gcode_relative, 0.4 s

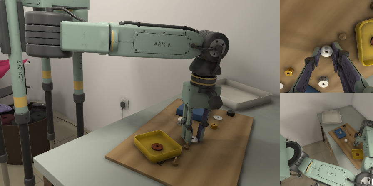R 735 3 28, 0 0 -100, -67 -74 0, 28. Base. Camera 917 -552 348, -52 78 -35, 82 58 7

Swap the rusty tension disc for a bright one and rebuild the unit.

G91 G1 X-0.8 Y-0.5 Z3.8 A0.0 B0.0 C0.0 S16.9
